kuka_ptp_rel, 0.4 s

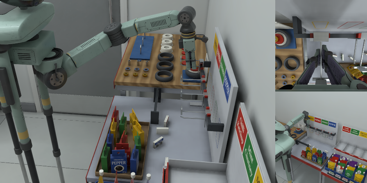R joints -46 109 79 59 81 100 -16, 860 158 276, 17 0 -99, 0 -100 1, 3. Torso joints 612. Base. Camera 767 -1146 918, -11 85 -52, 99 12 0

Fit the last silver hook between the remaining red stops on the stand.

PTP_REL {A1 0.44, A2 -0.06, A3 0.18, A4 -0.77, A5 0.17, A6 -0.03, A7 0.39}
GRIP(0.5)
